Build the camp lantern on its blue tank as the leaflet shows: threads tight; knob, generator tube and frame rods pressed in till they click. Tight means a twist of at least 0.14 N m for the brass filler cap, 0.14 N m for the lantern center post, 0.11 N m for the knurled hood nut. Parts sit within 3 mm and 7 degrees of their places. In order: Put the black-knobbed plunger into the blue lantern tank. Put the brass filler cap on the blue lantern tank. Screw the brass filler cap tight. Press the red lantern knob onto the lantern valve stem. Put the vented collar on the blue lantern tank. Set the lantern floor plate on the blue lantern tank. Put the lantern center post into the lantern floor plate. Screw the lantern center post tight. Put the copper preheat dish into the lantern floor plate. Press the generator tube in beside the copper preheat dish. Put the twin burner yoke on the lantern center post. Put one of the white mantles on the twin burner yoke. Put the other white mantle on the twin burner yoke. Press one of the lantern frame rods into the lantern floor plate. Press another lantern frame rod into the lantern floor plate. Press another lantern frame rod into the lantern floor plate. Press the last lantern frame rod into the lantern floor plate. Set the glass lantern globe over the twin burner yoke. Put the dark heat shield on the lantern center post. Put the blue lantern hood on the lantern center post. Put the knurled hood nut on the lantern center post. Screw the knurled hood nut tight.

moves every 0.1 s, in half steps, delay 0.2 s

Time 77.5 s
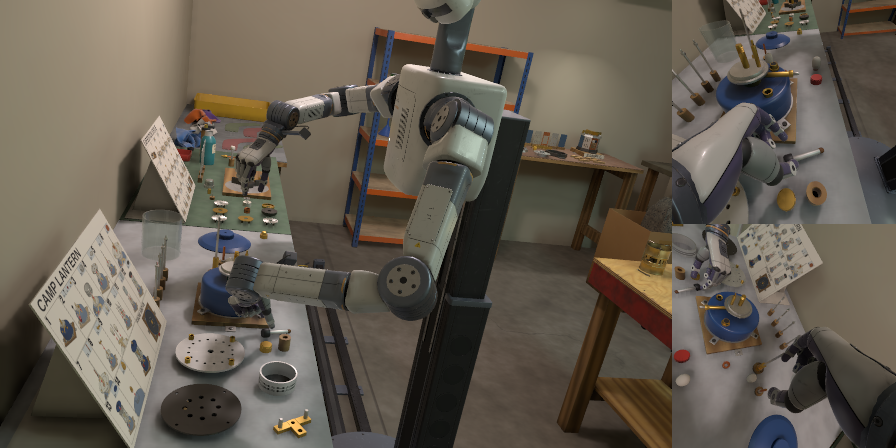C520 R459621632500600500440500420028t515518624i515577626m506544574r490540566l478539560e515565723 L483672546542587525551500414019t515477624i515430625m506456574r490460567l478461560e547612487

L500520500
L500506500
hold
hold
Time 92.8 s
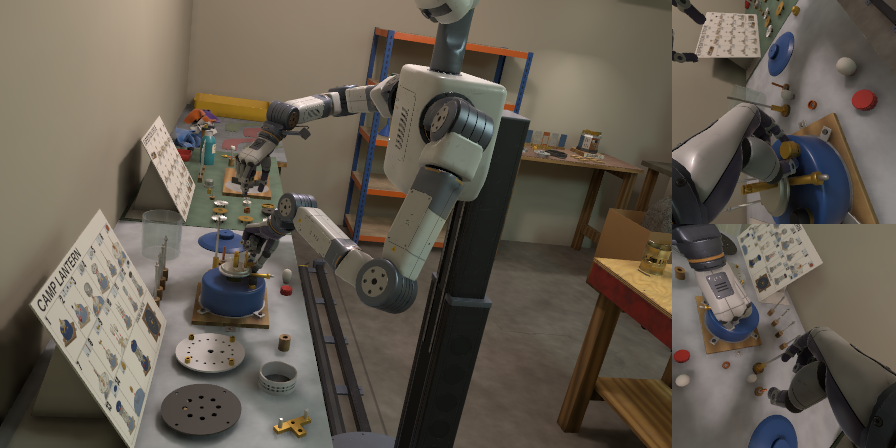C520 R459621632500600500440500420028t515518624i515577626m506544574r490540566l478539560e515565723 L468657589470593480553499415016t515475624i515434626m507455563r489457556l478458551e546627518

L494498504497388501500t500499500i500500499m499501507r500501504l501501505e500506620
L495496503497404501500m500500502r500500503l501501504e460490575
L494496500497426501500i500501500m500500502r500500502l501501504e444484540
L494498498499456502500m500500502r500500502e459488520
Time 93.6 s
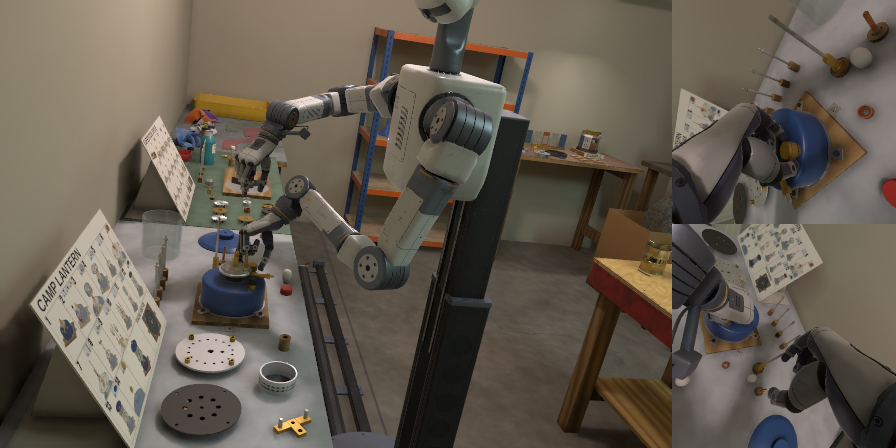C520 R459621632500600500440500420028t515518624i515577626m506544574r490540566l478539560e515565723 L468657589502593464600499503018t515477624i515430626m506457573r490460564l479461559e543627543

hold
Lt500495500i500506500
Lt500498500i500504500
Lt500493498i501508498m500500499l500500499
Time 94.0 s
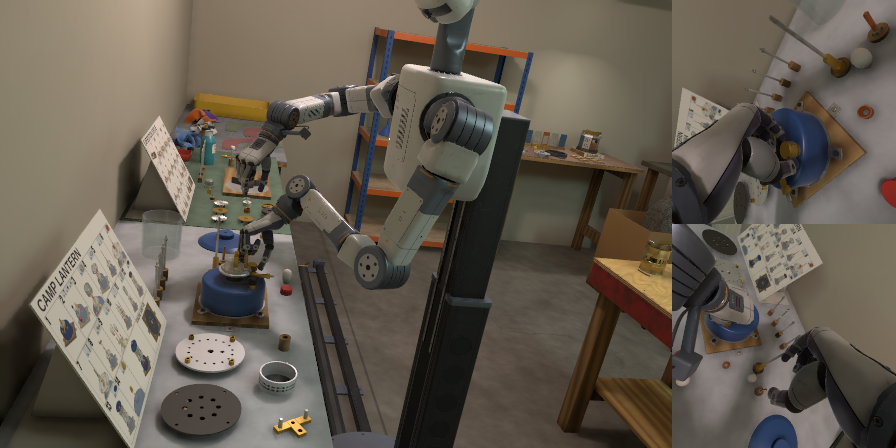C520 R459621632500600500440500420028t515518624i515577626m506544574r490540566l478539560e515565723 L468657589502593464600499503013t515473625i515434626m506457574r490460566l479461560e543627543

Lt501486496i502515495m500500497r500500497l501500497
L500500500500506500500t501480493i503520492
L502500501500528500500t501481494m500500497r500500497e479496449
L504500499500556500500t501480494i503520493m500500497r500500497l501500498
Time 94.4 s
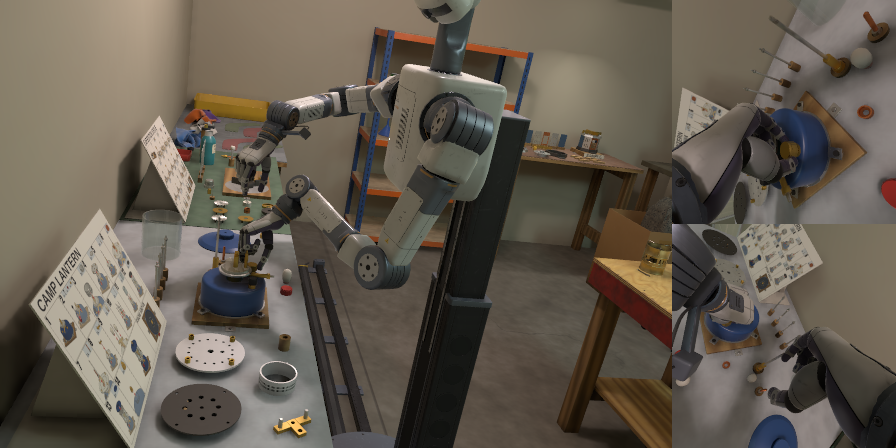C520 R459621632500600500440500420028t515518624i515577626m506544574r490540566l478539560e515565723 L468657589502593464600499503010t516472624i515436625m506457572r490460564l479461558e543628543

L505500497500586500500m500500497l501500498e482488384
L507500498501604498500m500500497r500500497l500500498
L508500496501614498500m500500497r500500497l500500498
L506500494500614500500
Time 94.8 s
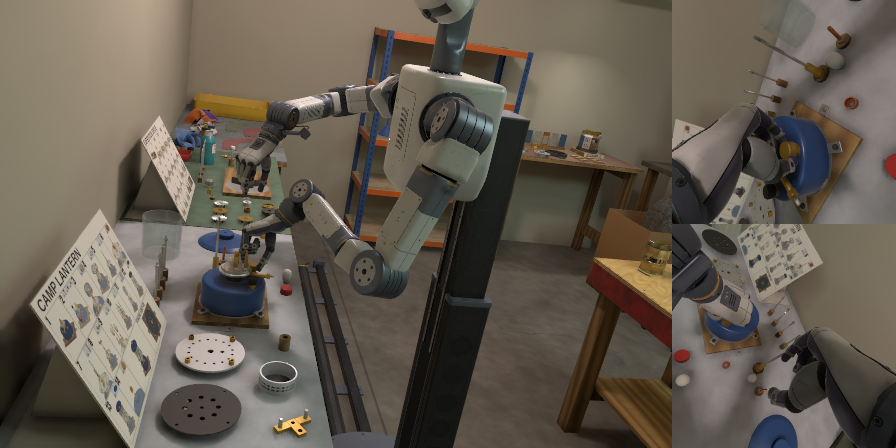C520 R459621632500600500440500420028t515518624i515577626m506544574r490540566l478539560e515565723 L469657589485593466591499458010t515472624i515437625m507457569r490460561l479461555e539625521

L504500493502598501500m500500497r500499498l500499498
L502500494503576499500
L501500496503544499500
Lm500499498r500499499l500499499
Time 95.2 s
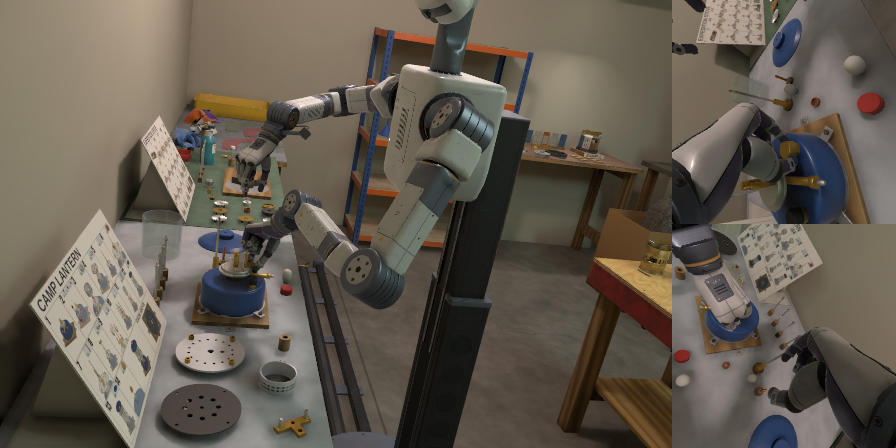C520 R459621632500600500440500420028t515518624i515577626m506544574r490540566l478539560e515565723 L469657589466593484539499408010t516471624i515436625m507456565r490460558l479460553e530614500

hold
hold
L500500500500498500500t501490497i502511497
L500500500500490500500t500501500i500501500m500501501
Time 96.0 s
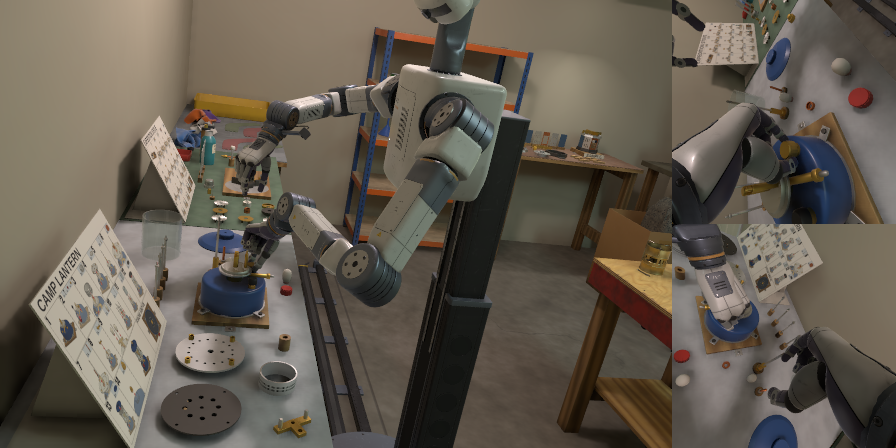C520 R459621632500600500440500420028t515518624i515577626m506544574r490540566l478539560e515565723 L469657589468593482547499412014t515474624i515433626m507456564r490459557l478459552e533617503

L494498506500388500500t500501500m500500502r500500502l500501502
L494498506497388501500m500500506r500501504
L495498503497404501500l500501505e503510617
L495498503497424501500m499500506l500501503e476494576
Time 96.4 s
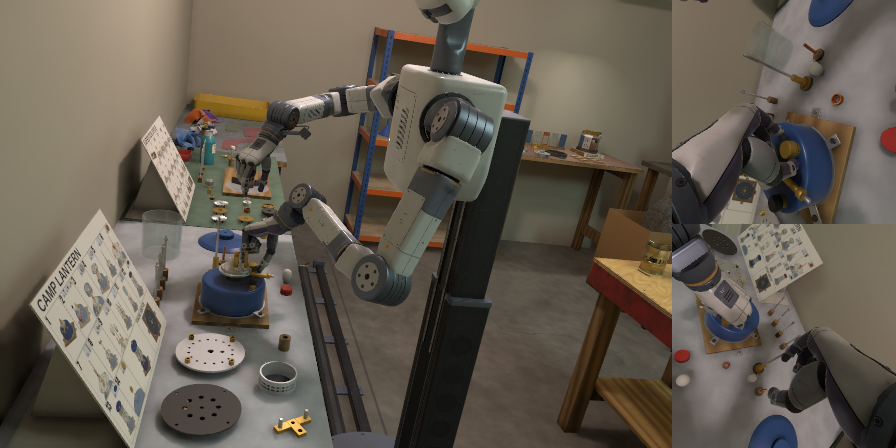C520 R459621632500600500440500420028t515518624i515577626m506544574r490540566l478539560e515565723 L468657589490593466595499468018t515476624i515431626m507457566r490459559l478460553e542627529

L496500499497458501500m499500502r499499504
L498500499m500500502r500500504l501500502
L500500500500498500500m500500502r500500504
hold
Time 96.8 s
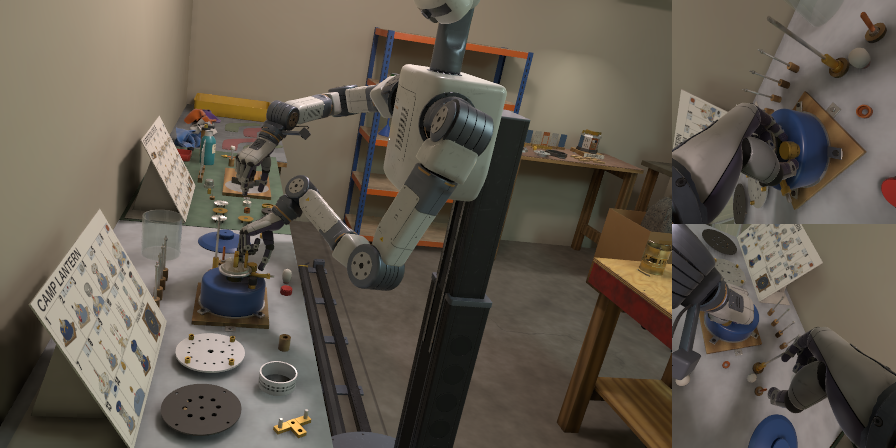C520 R459621632500600500440500420028t515518624i515577626m506544574r490540566l478539560e515565723 L468657589502593464600499502018t515476624i515430626m506457571r490459564l478461557e539627540

Lt500496500i500507499m500499503l500500502
L500500500
Lt500496500i500506500
Lt500496500i500499500
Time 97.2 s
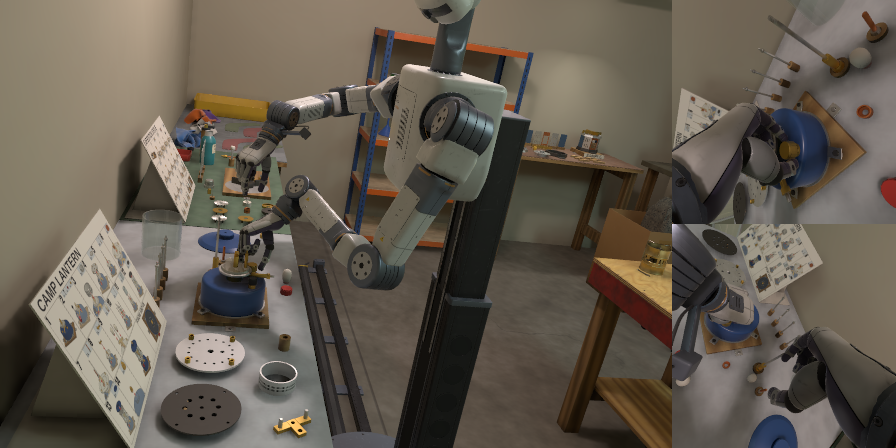C520 R459621632500600500440500420028t515518624i515577626m506544574r490540566l478539560e515565723 L468657589502593464600499502013t515474624i515434625m506456574r490460566l479461559e539627540

Lt500494499i501506499m500500499
Lt500487497i502514496m500500497r500500497l500500498
L500500500500504500500t501482494i503520493l501500497
L500500500500526500500m500500497r500500497e497498465
L503500499500556500500t501480494i503521493m500500497r500500497l501499498
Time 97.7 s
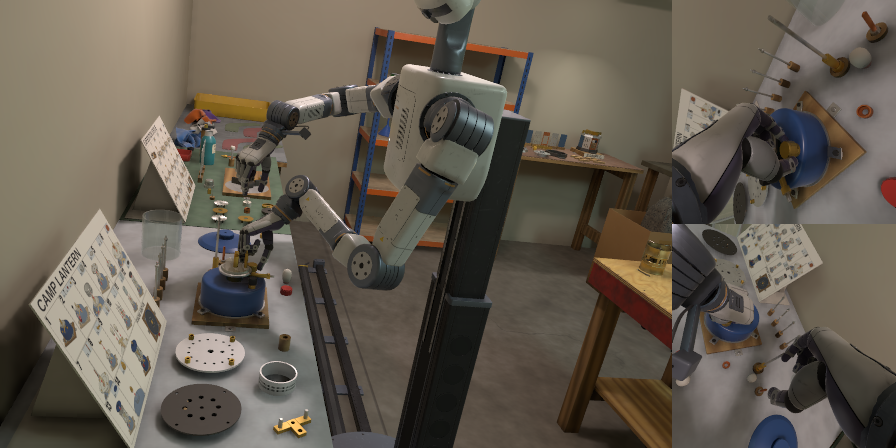C520 R459621632500600500440500420028t515518624i515577626m506544574r490540566l478539560e515565723 L468657589502593464600499502011t515472624i515436625m507456573r490460564l478461558e539627539

L505500497500586500500i503520493m500500497r500500497l501500498
L507500498500604500500m500500497l500500498e486476373
L508500496500614500500m500500497r500500497l500500498
L506500494501614498500
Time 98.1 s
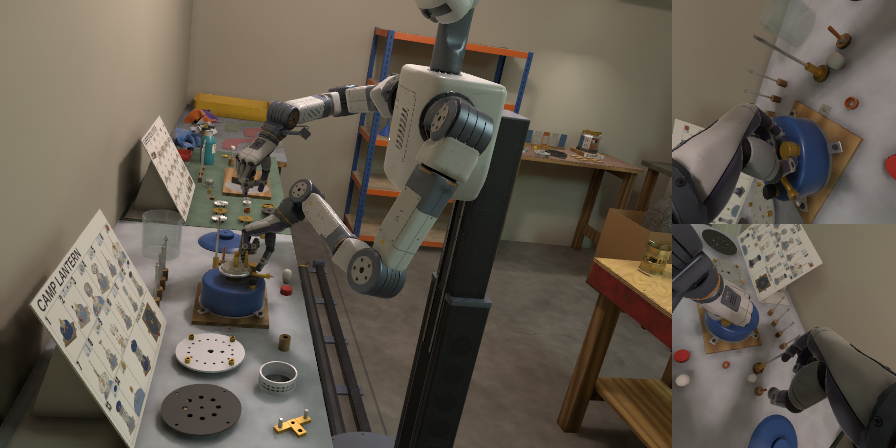C520 R459621632500600500440500420028t515518624i515577626m506544574r490540566l478539560e515565723 L468657589486593466591499458010t516472624i515437625m507456569r490460561l479460555e537624520

L504500493503598499500m500500497r500499497l500499498
L502500494503576499500
L501500496503544499500m500500497l500499498
Lm500500497r499499499
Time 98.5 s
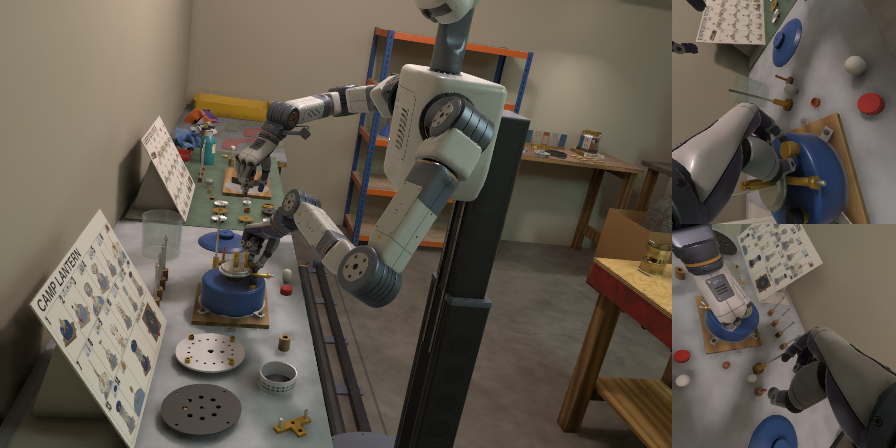C520 R459621632500600500440500420028t515518624i515577626m506544574r490540566l478539560e515565723 L469657589466593484539499408010t516471624i515437625m507456566r491459558l479460553e529612499

hold
L501500498500500500500
Lm500499500r500498499l500499499
Lt501485496i503515495r500499499
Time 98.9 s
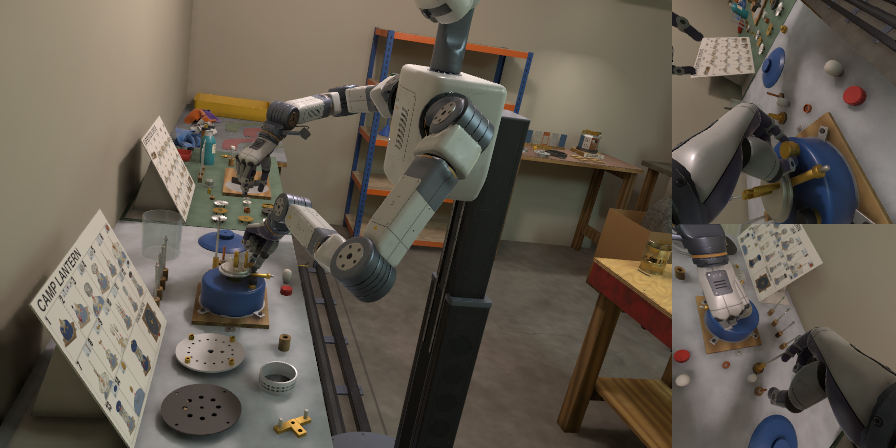C520 R459621632500600500440500420028t515518624i515577626m506544574r490540566l478539560e515565723 L469657589465593489527499404010t516471624i515436625m507456563r490458557l478459551e528610497

L500500500500498500500t500495499i501505499m499500500r500501500l501500500
L500500500500490500500t500501500i500499500m500501500r500501501l500501501
L499500502500468500500t500503500i500497500
L499500504500444500500t500505500i500496500e530542548
L496500507500418500500
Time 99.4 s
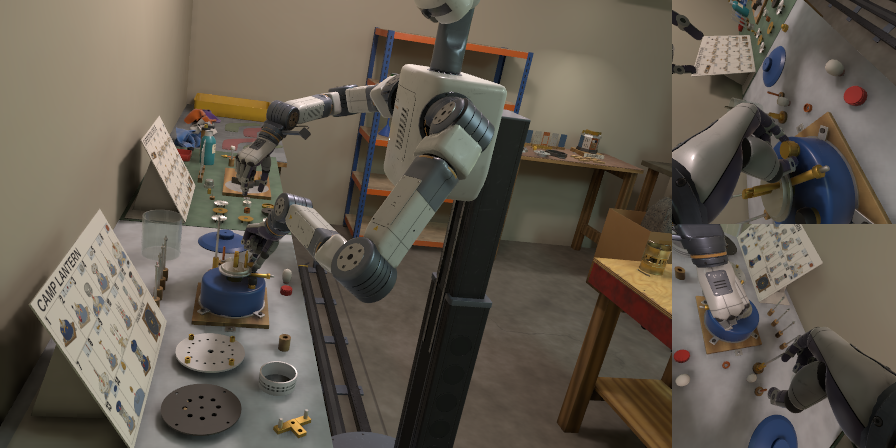C520 R459621632500600500440500420028t515518624i515577626m506544574r490540566l478539560e515565723 L469657588466593488532499405012t516472624i515434626m507456563r490458557l478459551e530613499

L494498506500398500500
L494500506500386500500i500499500m500500504r500501502l501501502
L494498504497388501500m500501506r500503503l501502503e519534637
L494498504497402501500m499499507r500501506l501501505
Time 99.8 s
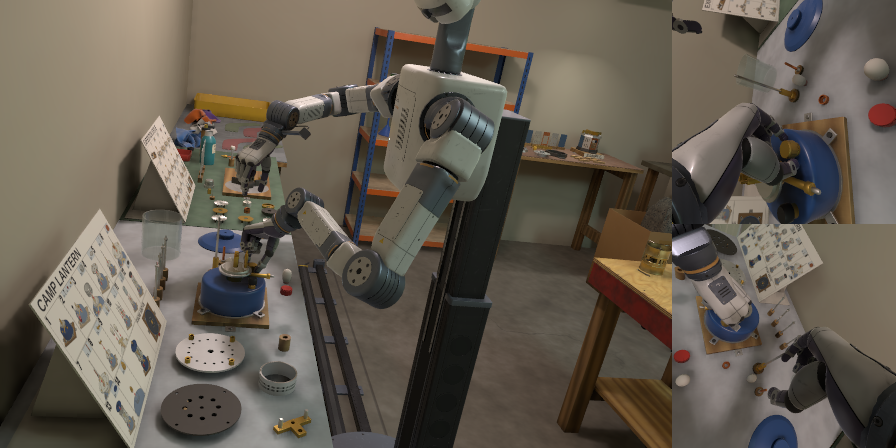C520 R459621632500600500440500420028t515518624i515577626m506544574r490540566l478539560e515565723 L469657589480594471581499441018t516477624i515431626m507456563r490458557l478459552e538624520

L495498503497424501500m499500506e490500587
L497500501497456501500m500500502r500500503l500500503
Lm500500502r500500502l500501502
Lm500500502r500500502l500500502
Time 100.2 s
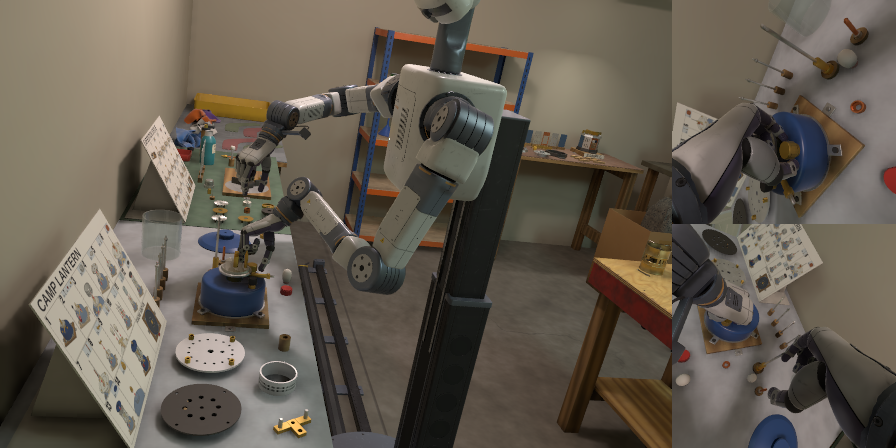C520 R459621632500600500440500420028t515518624i515577626m506544574r490540566l478539560e515565723 L468657589501593464600499500019t516477624i515430626m506456571r490460563l479460557e538626538

L500500500500500500500r500500502
Lt500495500i500506500m500500503r500500502l501500501
Lm500500502
Lt499495500i500506500
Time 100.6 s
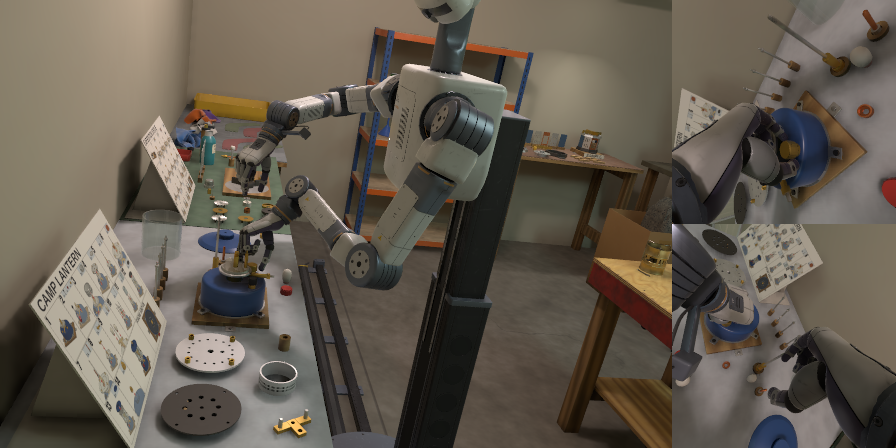C520 R459621632500600500440500420028t515518624i515577626m506544574r490540566l478539560e515565723 L468657589502593464600499503018t516477624i515430626m506457573r490460565l478461559e538626539

Lt499498500i500507500
Lt500496499i500506498
Lt501488497i502513496m500500497r500499498l500499498
Lt502480494i504519492r500500497l500500497
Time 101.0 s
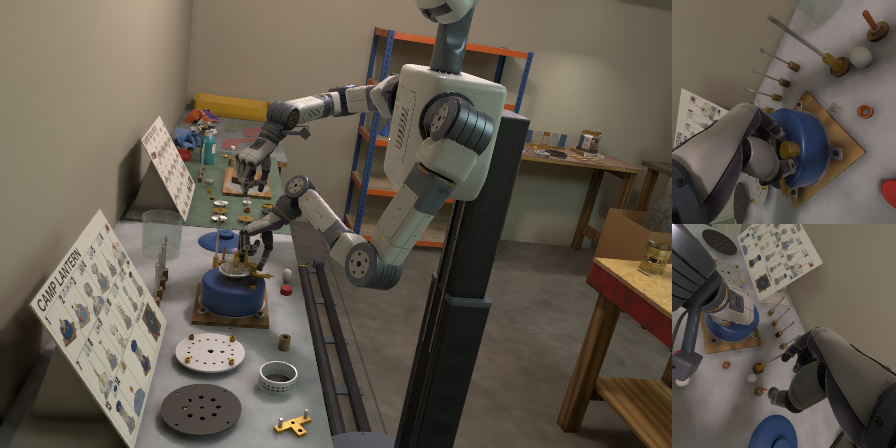C520 R459621632500600500440500420028t515518624i515577626m506544574r490540566l478539560e515565723 L468657589502593464600499503012t515473625i515436627m506457574r490460566l479461559e538626539

Lt502480494i504520493m500500497
L502498501500504500500t502479494i503520493m500500497r500500497l501500498
L504498501500528500500m500500497r500500497l501499498
L504500501500556500500m500500497l501499498e496498431
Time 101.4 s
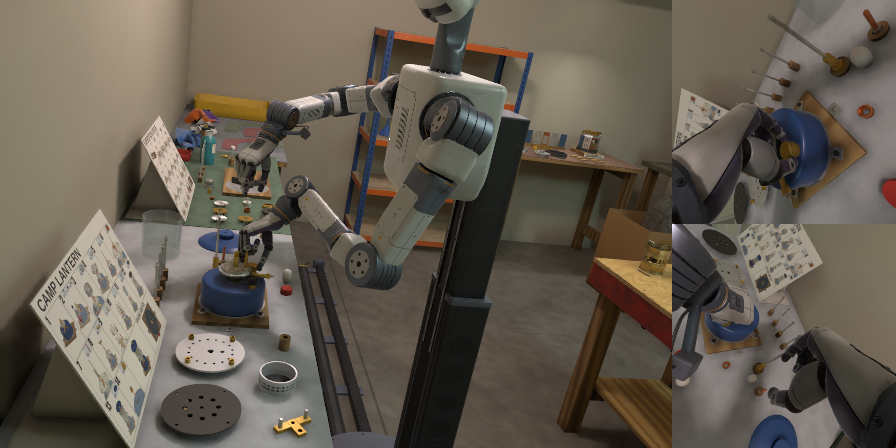C520 R459621632500600500440500420028t515518624i515577626m506544574r490540566l478539560e515565723 L468657589502593463600499502010t516472624i517437626m506456571r490460563l479461556e538626538

L504500499500586500500m500500497r500500497l500500498
L507500498500604500500
L508500496501614498500m500500497r500499497l500500498e472454362
L506500496503614499500
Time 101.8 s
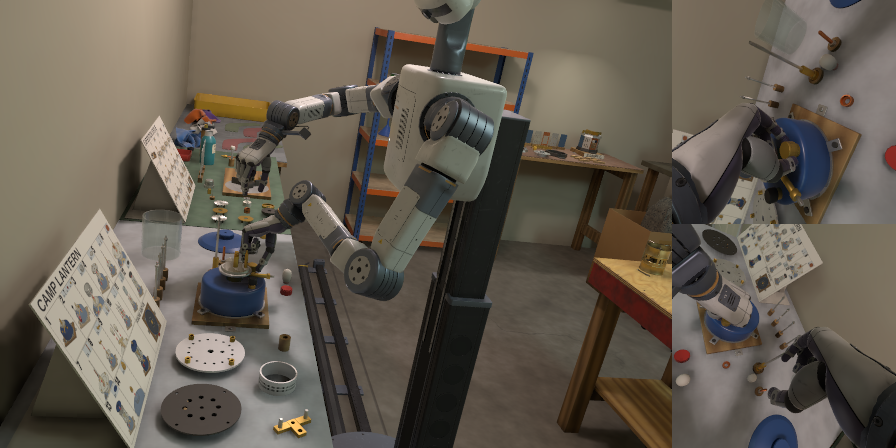C520 R459621632500600500440500420028t515518624i515577626m506544574r490540566l478539560e515565723 L468657589482593467586499449010t516472624i516437626m506456567r490460559l479460554e536624520

L504500495503600499500i503521492m500500497l500499498
L504498495503576499500
L501498496503544499500m500499498r499499499
hold
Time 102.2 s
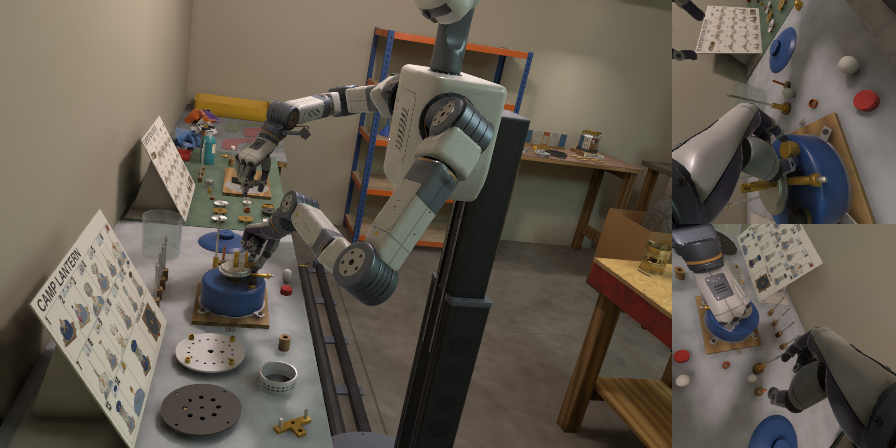C520 R459621632500600500440500420028t515518624i515577626m506544574r490540566l478539560e515565723 L469657589465593486533499406010t516471624i516437626m507456564r490459557l479459552e528611498

Ll500499499
Lr500499499
Lt501485496i503516495
L500500500500496500500t500495499i501506499
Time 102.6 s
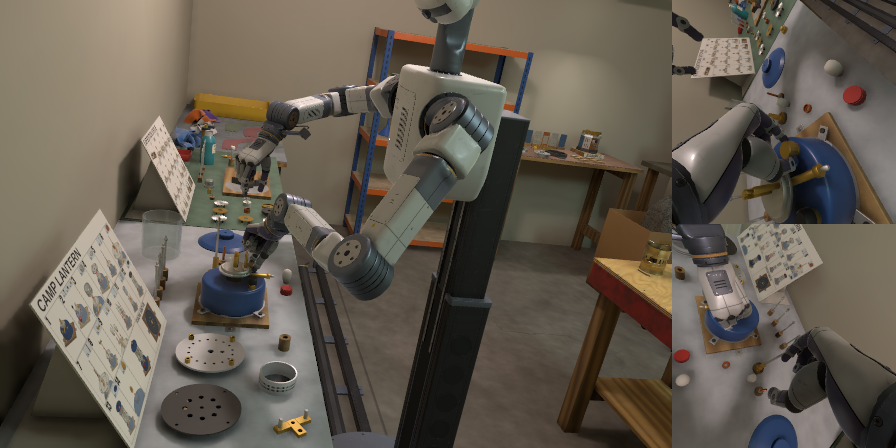C520 R459621632500600500440500420028t515518624i515577626m506544574r490540566l478539560e515565723 L469657589465593490527499404010t516471624i515437626m507455563r490458557l478458551e526609496

L500500500500490500500t500501500i500499500r500501501l500501501
L501500503498468499500t500503500i499497500
L499500504498444499500t500505500i499495500
L498500506500418500500t500505499i500495499m500501505r500500503l500500502
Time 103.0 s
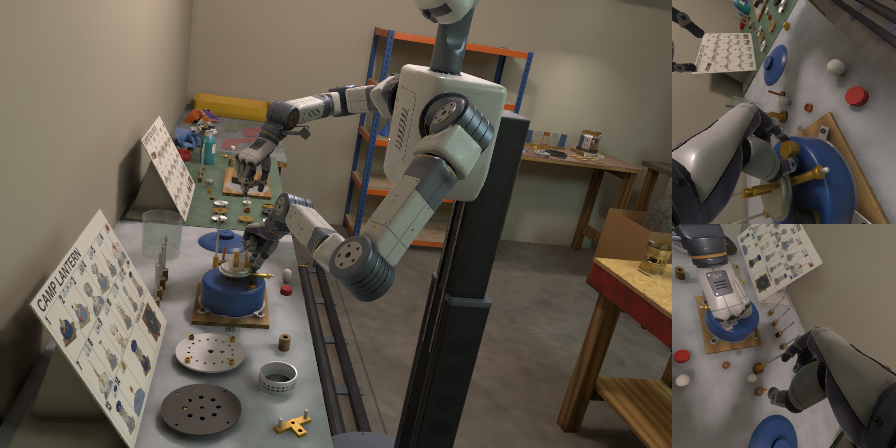C520 R459621632500600500440500420028t515518624i515577626m506544574r490540566l478539560e515565723 L469657589467593486537499407014t516473625i516434626m507455563r490459557l478459552e528612499

L494500506499398502500t499502499i500497499m500502507r500501504l501501505e542562609
L494500506499388502500t499500500m500502508e532552631
L492498504497386501500m500500506r500501505l500500503e521536638
L495500503497404501500m500499504r500500504l500500502
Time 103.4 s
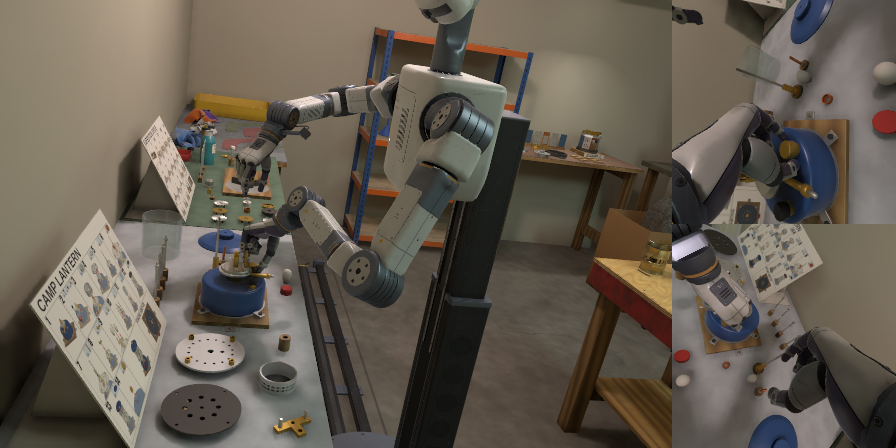C520 R459621632500600500440500420028t515518624i515577626m506544574r490540566l478539560e515565723 L468657589483593469586499450018t515477624i515430625m507457570r490460561l478460556e536624519

L495498503497424501500m500500502
L498500499497456501500m500500502r500500502l500500502
hold
L501500498500498500500r500500501
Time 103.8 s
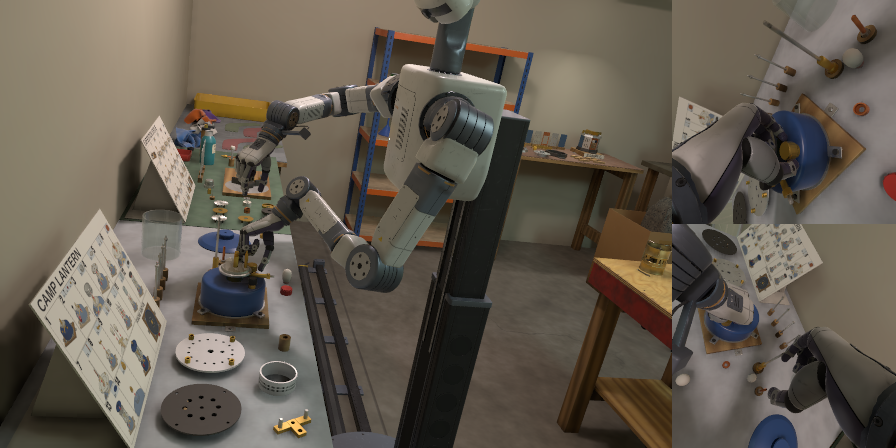C520 R459621632500600500440500420028t515518624i515577626m506544574r490540566l478539560e515565723 L468657589501593464600499502018t515476624i515430625m507457573r490460565l478460558e538626539

L500500500500500500500l501501501
Lt500495500i500504500
hold
Lt500495500
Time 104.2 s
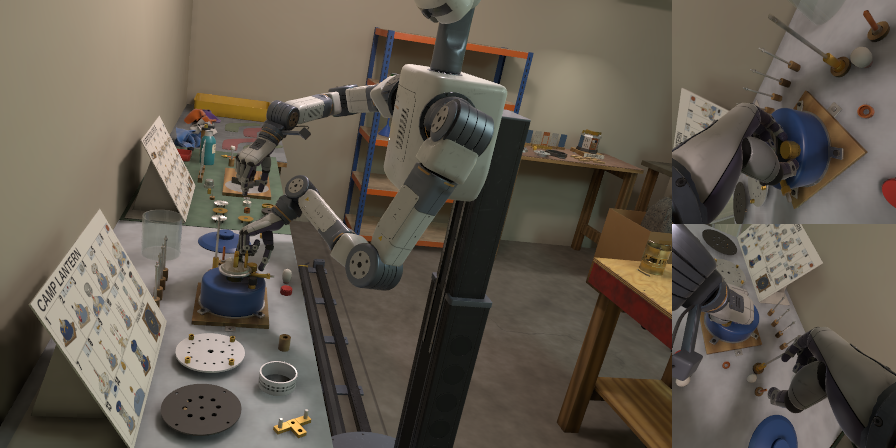C520 R459621632500600500440500420028t515518624i515577626m506544574r490540566l478539560e515565723 L468657589502593464600499503017t515476625i515430625m507457574r490460566l479461559e538626539

Lt500500499i500504500
Lt500500499i500504500
hold
Lt500495499
Lt501487497i501509497m500500498r500499498l500500498
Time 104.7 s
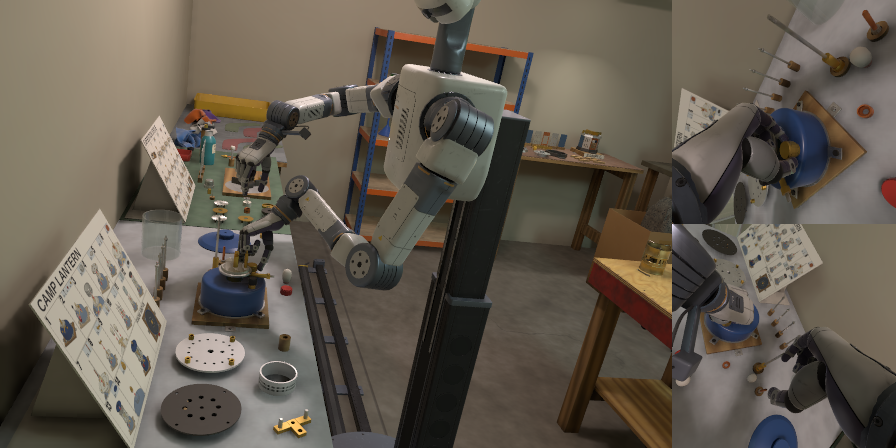C520 R459621632500600500440500420028t515518624i515577626m506544574r490540566l478539560e515565723 L468657589502593463600499503013t515474624i515435625m507457574r490460566l479461560e538626539

Lt502480495i503516495m500500497r500500497
Lt502480494i503517494m500500497l501500497
L500500500500504500500i503518494m500500497r500500497
L502500501500528500500i502518494m500500497r500500497l501499497
L502500501500556500500m500500497r500500497e496498431
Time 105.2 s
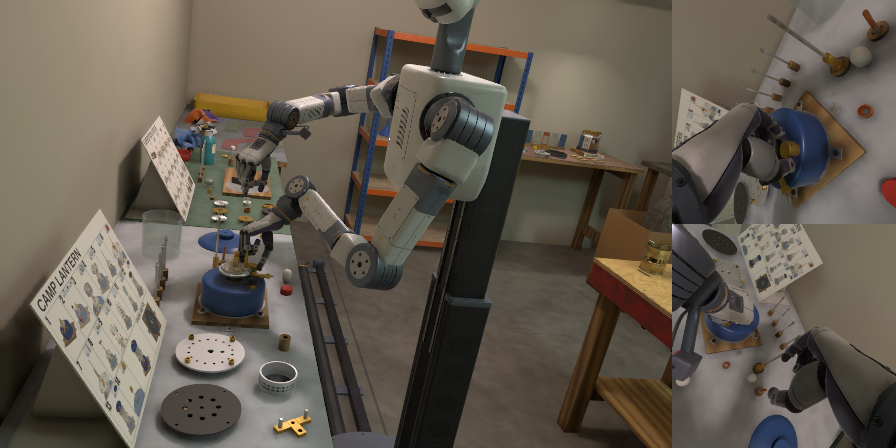C520 R459621632500600500440500420028t515518624i515577626m506544574r490540566l478539560e515565723 L468657589501593463600499502010t515471624i516436625m507457571r490460563l479461557e538626539

L504500499500584500500m500500497r500500497l500500498
L505500497501604498500t502481494m500500497r500500497l500500498
L508500496501616498500e470452361
L506500496503616499500m500500497r500499498l500499498
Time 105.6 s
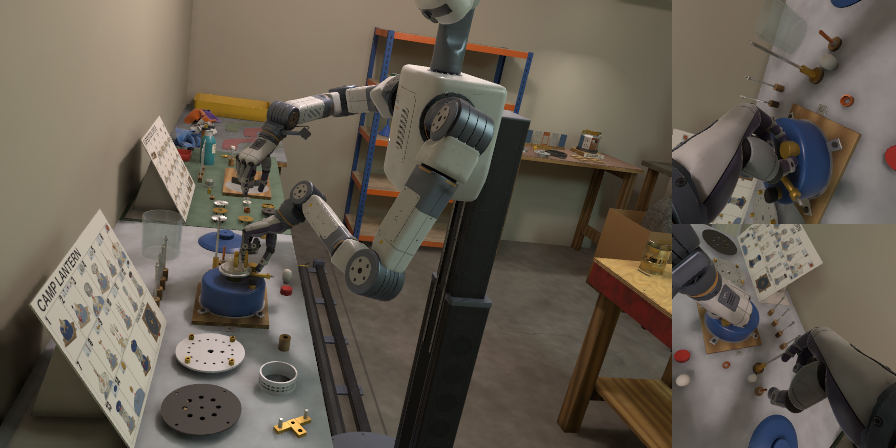C520 R459621632500600500440500420028t515518624i515577626m506544574r490540566l478539560e515565723 L469657589483593467587499450010t515471624i516436625m507457567r490460559l479460554e537624520

L504500495503598499500
L504500495503576499500
L501500496503544499500m500499498r499499499l500499499
hold
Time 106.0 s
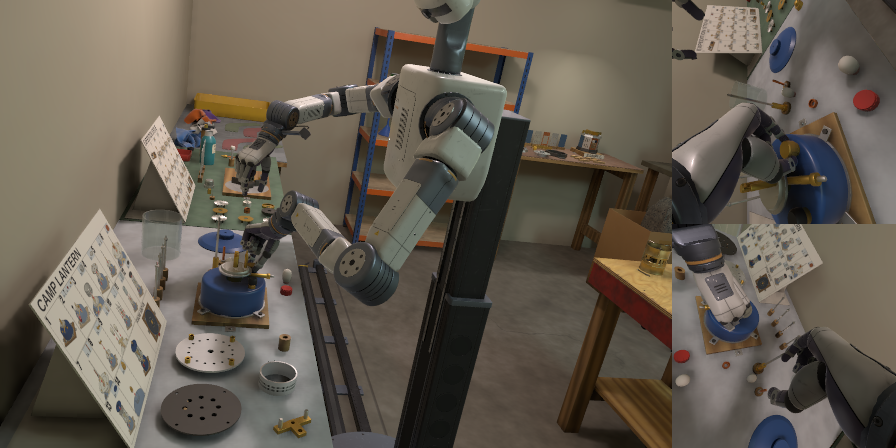C520 R459621632500600500440500420028t515518624i515577626m506544574r490540566l478539560e515565723 L469657589465593486533499406010t516471624i516436625m507457564r491459557l479459552e528611498

hold
Lm500499500r500498499
Lt501486496i502514495r500499499
L500500500500496500500t500495499i500505499r500500499
L501500503500490500500t500501500i500499500m500501500r500501501
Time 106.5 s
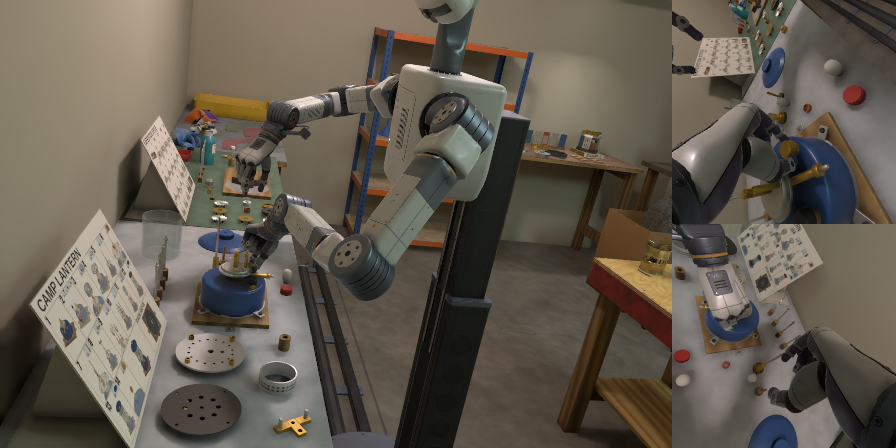C520 R459621632500600500440500420028t515518624i515577626m506544574r490540566l478539560e515565723 L469657588465593490527499404010t516471624i516436625m507455563r490458556l478458551e527609496

L501500504498470499500t500503500i500497500
L499500504498444499500t500503500i500497500
L496500505500416500500i500498500
L494500506499398502500e543562611
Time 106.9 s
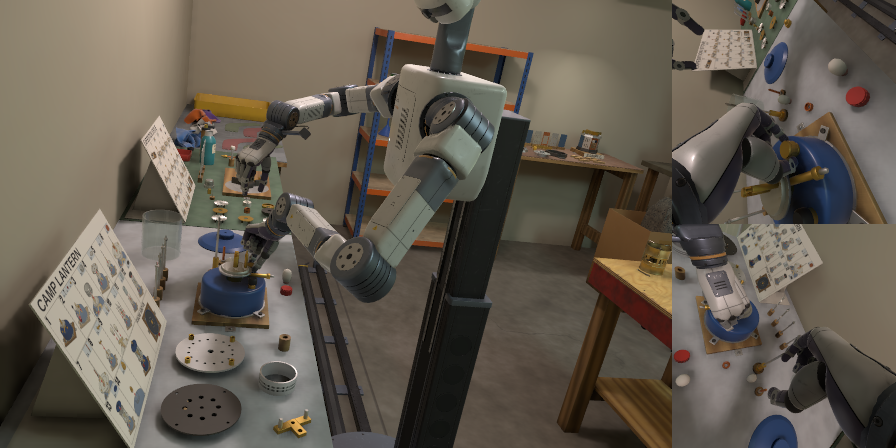C520 R459621632500600500440500420028t515518624i515577626m506544574r490540566l478539560e515565723 L469657589468593484541499409014t515473624i515433625m507456563r490458557l478458551e530615502

L494498506499388502500t500501500i500499500m500500502r500501502l500501501e532552631
L492498504497388501500t500501500i500499500m500500506r500500504l500501504e519536637
L495498503497402501500i500499500m500501508r500501503l500501503
L496498501497424501500m499501507r500499504l501501505
